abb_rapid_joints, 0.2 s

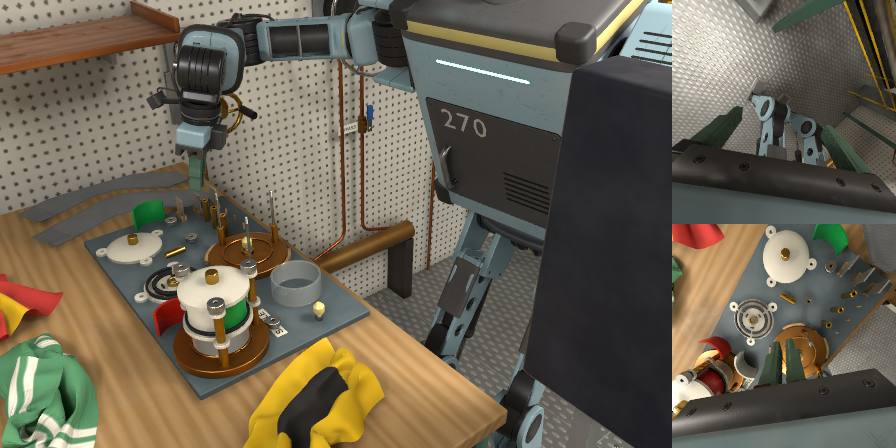R joints 97 66 -72 115 76 -97 97, 462 -368 984, 12 -13 -98, -77 -64 -1, 7. L joints -25 8 3 137 -156 84 -155, 154 222 708, 8 -29 -95, 37 -88 30, 110. Torso joints 448. Base. Camera 976 542 1487, -59 -63 -51, -72 69 -3
T_ROB_R: MoveAbsJ [97.2,66.4,-71.7,114.8,76.4,-97.4,96.6], vmax, fine, tool0;
T_ROB_R: g_MoveTo 7.0;
T_ROB_L: MoveAbsJ [-25.4,7.8,2.8,136.8,-155.9,83.8,-154.6], vmax, fine, tool0;
T_ROB_L: g_MoveTo 110.0;
Set_torso [447.8];
Set_base [0.0,0.0,0.0];

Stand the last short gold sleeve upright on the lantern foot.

T_ROB_R: MoveAbsJ [93.6,73.2,-72.8,120.0,66.1,-86.2,74.6], vmax, fine, tool0;
T_ROB_R: g_MoveTo 30.0;
Set_base [-0.2,-0.2,0.0];
